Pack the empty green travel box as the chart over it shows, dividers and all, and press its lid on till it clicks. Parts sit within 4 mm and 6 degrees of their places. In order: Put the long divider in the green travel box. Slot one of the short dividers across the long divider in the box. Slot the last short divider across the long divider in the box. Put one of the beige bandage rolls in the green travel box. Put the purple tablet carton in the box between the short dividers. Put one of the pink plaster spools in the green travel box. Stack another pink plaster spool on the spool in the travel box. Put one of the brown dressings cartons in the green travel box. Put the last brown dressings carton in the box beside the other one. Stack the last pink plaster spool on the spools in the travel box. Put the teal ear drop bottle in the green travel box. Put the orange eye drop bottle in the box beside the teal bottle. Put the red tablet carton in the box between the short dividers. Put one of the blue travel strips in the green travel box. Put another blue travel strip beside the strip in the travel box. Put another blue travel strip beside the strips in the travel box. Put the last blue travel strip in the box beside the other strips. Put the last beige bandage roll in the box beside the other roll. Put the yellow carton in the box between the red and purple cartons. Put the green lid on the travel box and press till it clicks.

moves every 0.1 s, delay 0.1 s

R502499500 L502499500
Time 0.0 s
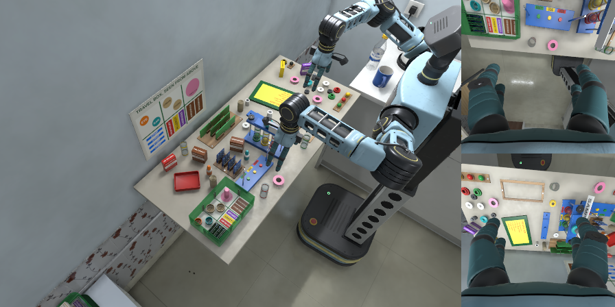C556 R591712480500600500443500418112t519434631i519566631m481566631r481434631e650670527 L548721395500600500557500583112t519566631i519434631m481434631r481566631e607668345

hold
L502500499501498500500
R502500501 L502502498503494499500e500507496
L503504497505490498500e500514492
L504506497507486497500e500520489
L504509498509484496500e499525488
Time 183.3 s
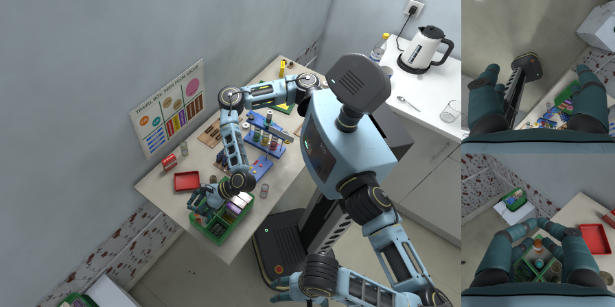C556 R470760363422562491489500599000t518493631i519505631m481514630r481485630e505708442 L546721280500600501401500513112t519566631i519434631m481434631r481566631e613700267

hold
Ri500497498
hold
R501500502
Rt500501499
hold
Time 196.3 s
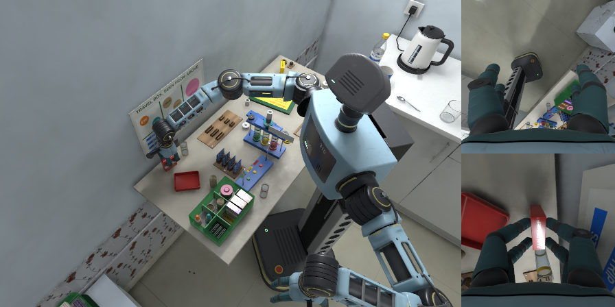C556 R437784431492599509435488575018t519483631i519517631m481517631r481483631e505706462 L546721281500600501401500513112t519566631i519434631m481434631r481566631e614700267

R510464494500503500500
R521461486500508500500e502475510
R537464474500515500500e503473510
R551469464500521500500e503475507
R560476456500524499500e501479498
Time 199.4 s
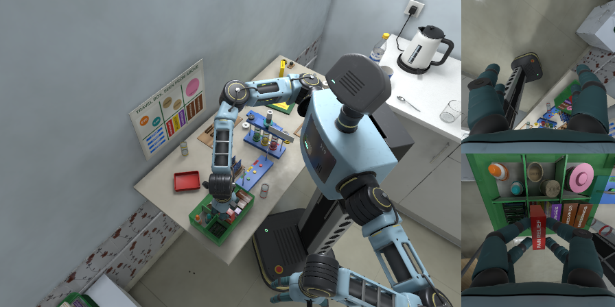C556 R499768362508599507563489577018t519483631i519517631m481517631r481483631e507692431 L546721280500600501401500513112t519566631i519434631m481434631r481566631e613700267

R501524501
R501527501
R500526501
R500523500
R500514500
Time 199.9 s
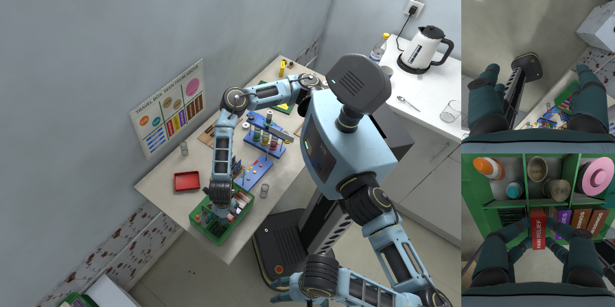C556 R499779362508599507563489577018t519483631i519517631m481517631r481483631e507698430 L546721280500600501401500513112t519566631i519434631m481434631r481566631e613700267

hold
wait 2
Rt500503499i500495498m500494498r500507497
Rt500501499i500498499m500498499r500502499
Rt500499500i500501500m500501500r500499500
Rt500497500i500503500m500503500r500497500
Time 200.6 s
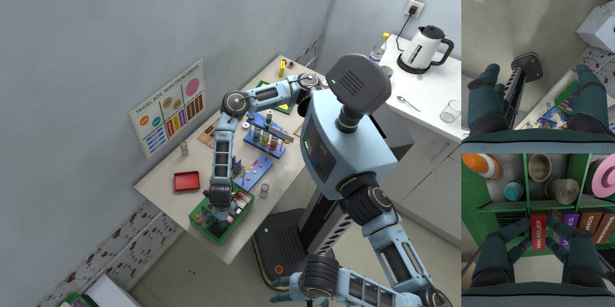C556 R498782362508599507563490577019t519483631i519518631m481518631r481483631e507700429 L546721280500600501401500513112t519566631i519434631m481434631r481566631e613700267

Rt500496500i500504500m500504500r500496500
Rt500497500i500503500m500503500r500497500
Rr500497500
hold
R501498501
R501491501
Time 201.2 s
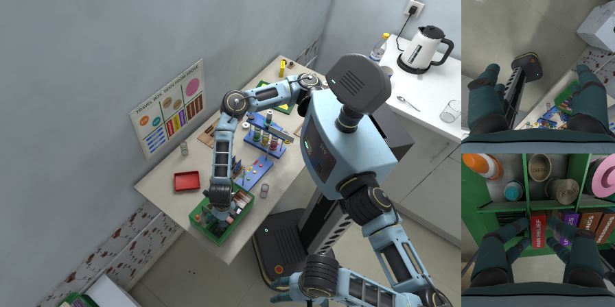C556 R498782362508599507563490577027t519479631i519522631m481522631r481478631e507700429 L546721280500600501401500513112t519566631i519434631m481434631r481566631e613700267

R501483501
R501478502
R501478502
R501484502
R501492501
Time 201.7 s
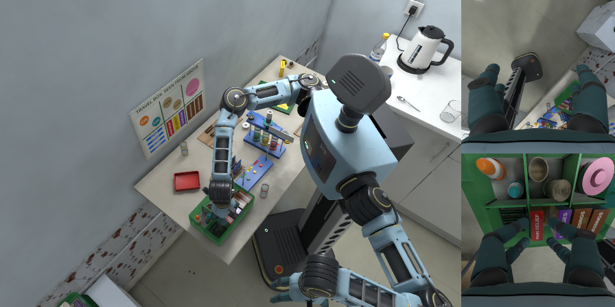C556 R498776362508599507563490577027t519479631i519522631m481522631r481478631e507696430 L546721280500600501401500513112t519566631i519434631m481434631r481566631e613700267

hold
hold
hold
R499492507499496501500m500499500r500501500
R496485515498490501500t500504499i500493498m500492498r500508498
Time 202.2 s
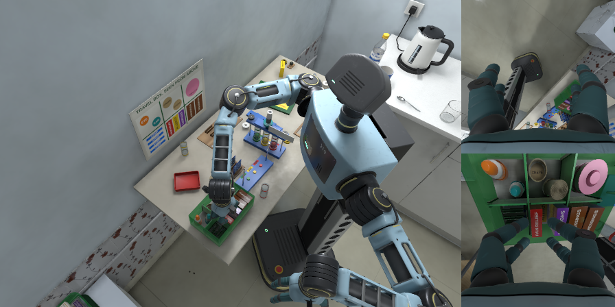C556 R498774362508599507563490577027t519479631i519522631m481522631r481478631e507695430 L546721280500600501401500513112t519566631i519434631m481434631r481566631e613700267

R490483530496480502500t500499500i500499500m500499500r500501500
R485487544494470503500t500506498i500491497m500491497r500510497
R483491557492463503500t500499501i500502501m500501501r500499501
R484495564492460503500t500503499i500495498m500494498r500506498
R490496568492460502500t500498501i500504501m500504501r500496501e507495577
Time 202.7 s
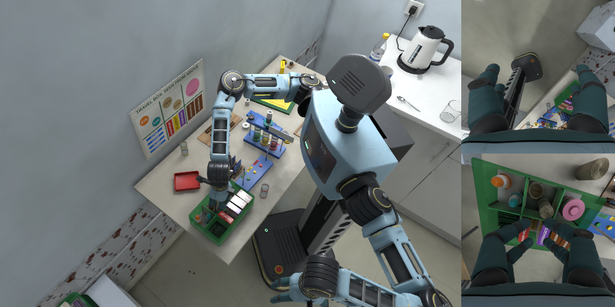C556 R494769375502600502535498594018t519482630i519516629m481516630r481484630e505691447 L546721280500600501401500513112t519566631i519434631m481434631r481566631e613700267

R495497571492461501500i500503501m500504501e515498579
R501498572492463499500
R503499573493464498500
R504500573493464497500i500501501
R502501573493463496500
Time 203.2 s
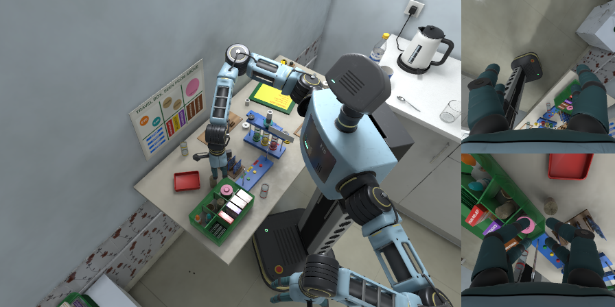C556 R492767406503599489477511597023t519480631i519519630m481519631r481481631e513691482 L546721280500600501401500513112t519566631i519434631m481434631r481566631e614700267

R500503572493462495500
R499505568494463495500
R499510554496470496500
R499514538498479496500
R499515521499488497500
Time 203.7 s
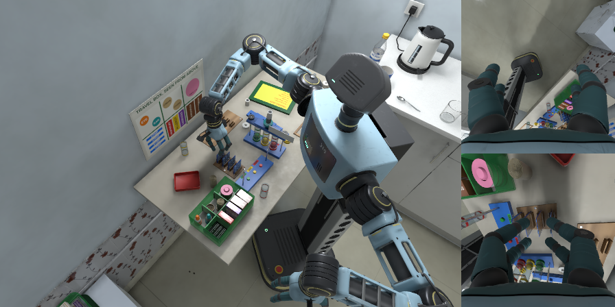C556 R493769435515597483431523569024t519480631i519520631m481520631r481481631e530697503 L546721281500600501401500513112t519566631i519434631m481434631r481566631e613700267

R500512509
R501508502e498498498
hold
R501501501
hold
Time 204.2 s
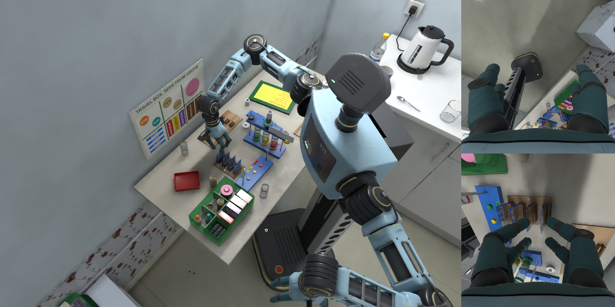C556 R493774440520597484425525561024t519480631i519520631m481520631r481481631e531698504 L546721281500600501401500513112t519566631i519434631m481434631r481566631e613699267

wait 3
R501500500
hold
R501500499
R501500500
R501500500
hold
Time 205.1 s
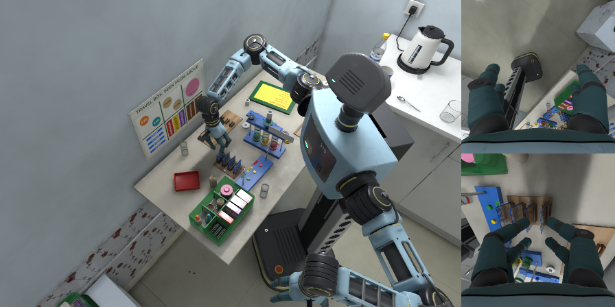C556 R493774440519597484425525561024t519480631i519520631m481520631r481481631e530698504 L546721281500600501401500513112t519566631i519434631m481434631r481566631e613699267

hold
R501509499500500501500t500504500i500495500m500495500r500504500
R502519498
R502523498501500501500t500504500i500495500r500504500
R501520499t500502499i500495498m500496499r500504499
R501512500t500509497i500486494m500486495r500514495
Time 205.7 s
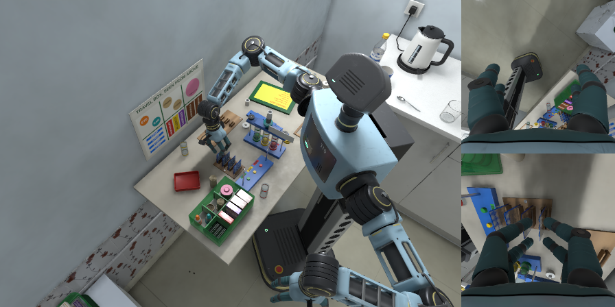C556 R493780439519597485425524562015t519484631i519515631m481515631r481485631e529699503 L546721281500600501401500513112t519566631i519434631m481434631r481566631e613699267

Rt500503499i500495498m500495498r500504498
R501501501t500506498i500490496m500490496r500510496
Rt500496502i500507503m500507503r500494503
Rm500509503r500492503
Ri500505503m500505503r500495503
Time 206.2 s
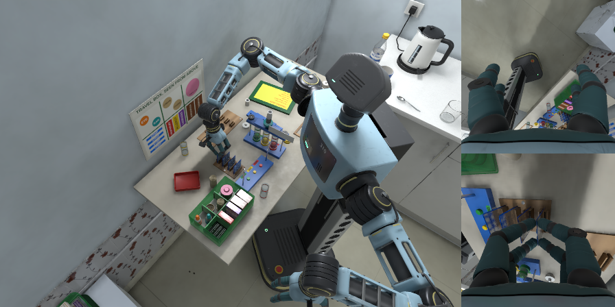C556 R493782439518597485425524562005t519488630i519509629m481510629r481490629e528700502 L546721281500600501401500513112t519566631i519434631m481434631r481566631e614699267

Rt500502499i500496499m500495499r500504499
Rt500505498i500492497m500491497r500508497
Rt500503500i500497500m500496500r500504500
Rt500501502i500499502m500498502r500502502
Rt500501501m500503501r500496501
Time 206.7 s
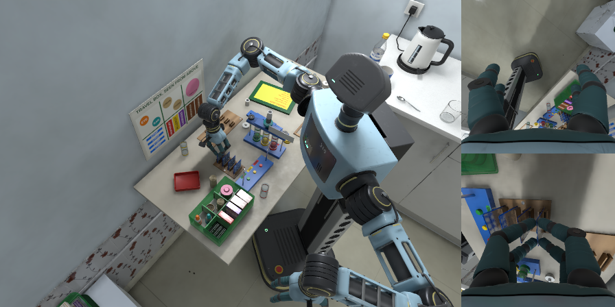C556 R493782439518597485425524562002t519490630i519508629m481508630r481491630e528700502 L546721281500600501401500513112t519566631i519434631m481434631r481566631e613699267

Rt500504500i500497501
Rt500505500i500496500m500503500r500497500
Rt500502499i500496498m500494498r500506498
Rt500504498i500492496m500489497r500511497
hold
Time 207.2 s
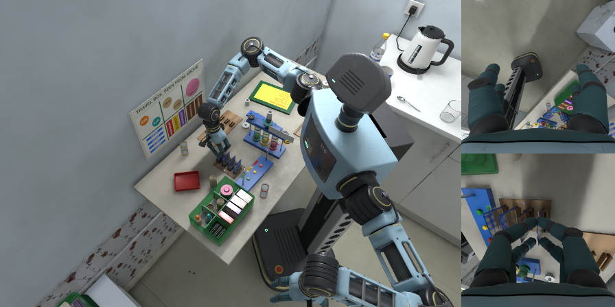C556 R493782439518597485425524562000t518491631i519507631m481508630r481491630e528700502 L546721281500600501401500513112t519566631i519434631m481434631r481566631e613699267

Rt500505498i500492496
R501498501
R501488501
R501474499
R501456493
R501445484499500499500
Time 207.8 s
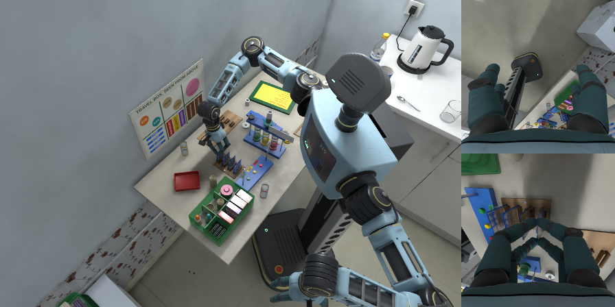C556 R493779439518597485425524562000t518491631i519506631m481507631r481492630e529699503 L546721281500600501401500513112t519566631i519434631m481434631r481566631e613699267

R499448466e485482485
R498459448498500497500e471480469
R497473433498500497500
R497484426498500497500
R499491422498500497500
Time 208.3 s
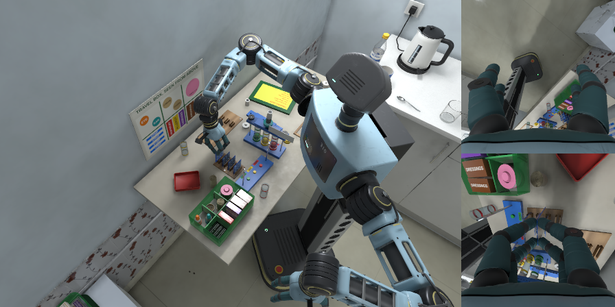C556 R492759423520596483425526561000t519491631i519506631m481507631r481492630e522692495 L546721281500600500401500513112t519566631i519434631m481434631r481566631e613700267

R501495421497500498500
R503497422497500498500e473498435
R504499422
R505500421497500499500
R506500421497500498500
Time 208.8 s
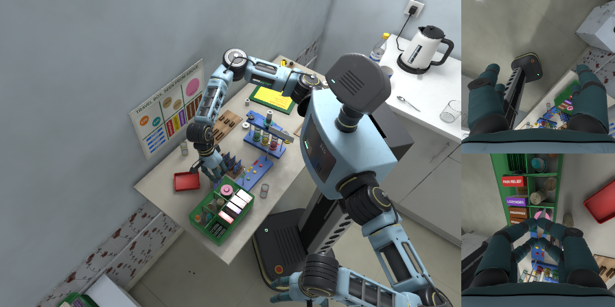C556 R490756389524595482426531560000t519491631i519506631m481507631r481492630e507690468 L546721281500600500401500513112t519566631i519434631m481434631r481566631e614700267

R509501423496500497500
R511502427496500497500i500493497
R511508442496500498500
R509513459
R505514478
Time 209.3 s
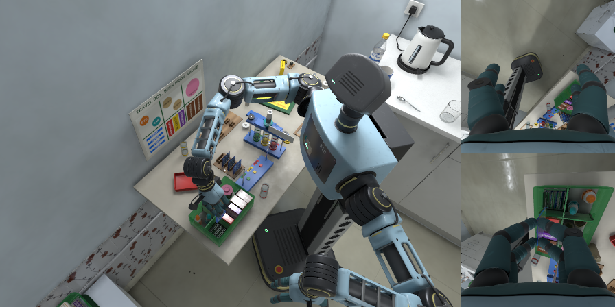C556 R493757356529593479427536559000t518491631i519506631m481507631r481492630e505695439 L546721280500600501401500513112t519566631i519434631m481434631r481566631e614700267

R502512492498501500500
R501508499
R500505502
hold
hold
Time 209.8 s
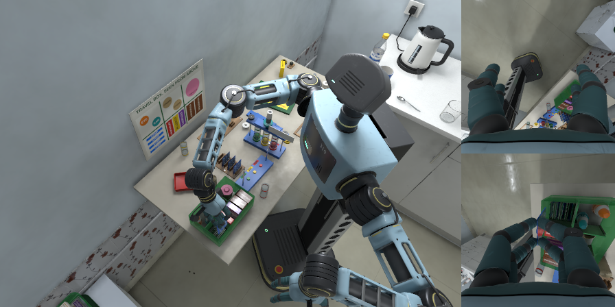C556 R494762350529593476428538558000t519491631i519506631m481507631r481492630e506698433 L546721281500600501401500513112t519566631i519434631m481434631r481566631e613700267

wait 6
R501499502
hold
hold
hold
R500504503500500498500t500504498i500494497m500492496r500508496
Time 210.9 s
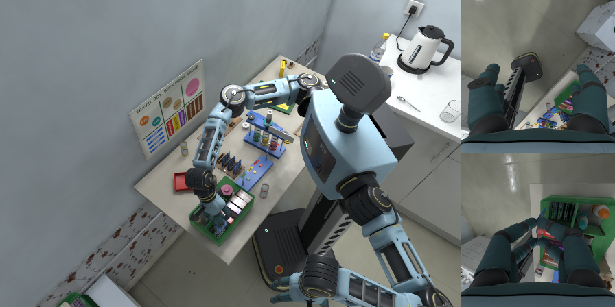C556 R494762350529593476428537558000t518491631i519506631m481507631r481492630e506698434 L546721280500600501401500513112t519566631i519434631m481434631r481566631e613700267

R499510503500500496500
R499519502502500495500
R499525500504500496500
R499527499505500497500
R499525499504499497500
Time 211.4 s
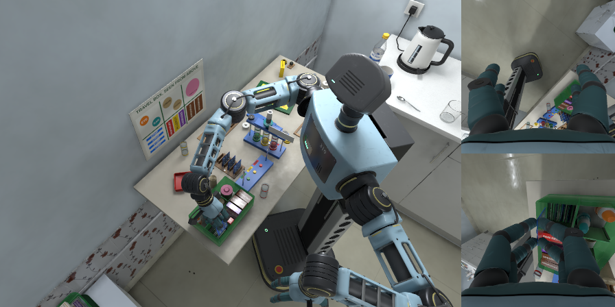C556 R493769350534592479430540560000t519491630i519507631m481506630r481492630e506703431 L546721281500600501401500513112t519566631i519434631m481434631r481566631e613700267

R500519500
R500513501
R500509502
R501508502
R501509501
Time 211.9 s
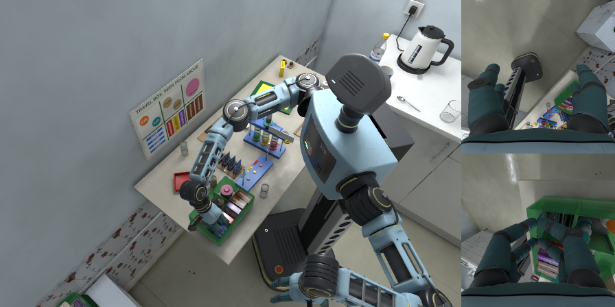C556 R493777350537591482431540560000t519491630i519507631m481506630r481492630e509708425 L546721280500600501401500513112t519566631i519434631m481434631r481566631e613700267

R502510500
R501507500
R500504500
R501502503496501503500
R504502505493502506500e490492522
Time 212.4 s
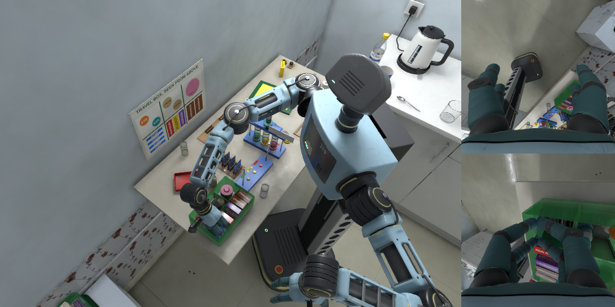C556 R493780349537591482431540560000t519491630i519507631m481506630r481492630e509710424 L546721280500600501401500513112t519566631i519434631m481434631r481566631e613700267

R505501507
hold
hold
hold
hold
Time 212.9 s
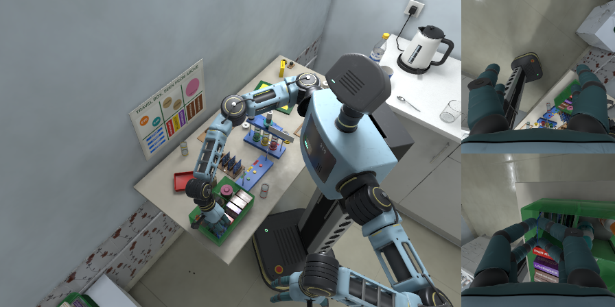C556 R494781350531592476430540559000t519491630i519506631m481506630r481492630e507708431 L546721281500600501401500513112t519566631i519434631m481434631r481566631e613700267

hold
hold
Rt500503499i500496498m500494497r500506497
Rt500501499i500499499m500498499r500502499
Rt500499500i500501500m500501500r500499500
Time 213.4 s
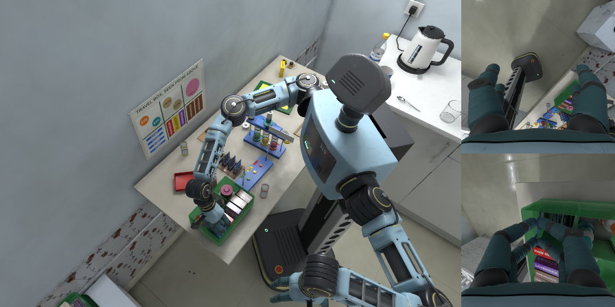C556 R494781350531592476430540559000t519491630i519507631m481507630r481492630e507708431 L546721281500600501401500513112t519566631i519434631m481434631r481566631e613700267

R501500501t500497500i500503500m500503500r500497500
hold
hold
R501498502i500503500m500503500
R501492502r500499500
R501485501r500498501
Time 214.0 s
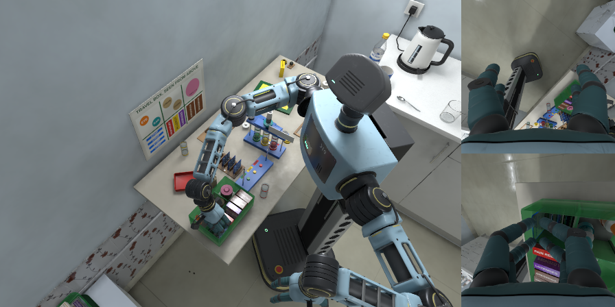C556 R494781350531592476430540559006t519488630i519510631m481510631r481489630e507708431 L546721280500600501401500513112t519566631i519434631m481434631r481566631e613700267

R501481501t500499501
R501482501m500501501
R501488502i500501500
Rm500501500
hold
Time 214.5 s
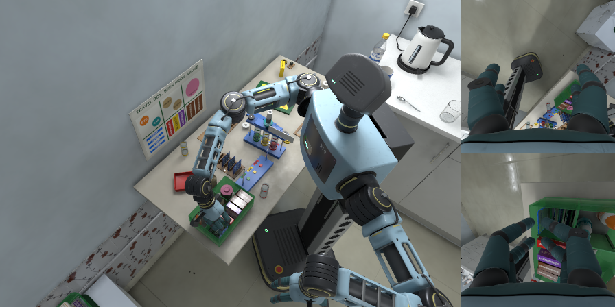C556 R494774350531592476430540559009t518487631i519512631m481512631r481487631e506704432 L546721280500600501401500513112t519566631i519434631m481434631r481566631e613700267

R501499501
hold
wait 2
R502492508t500493499i500507500m500507500r500493500
R502485518500500501500
R502484537500500502500t500495500
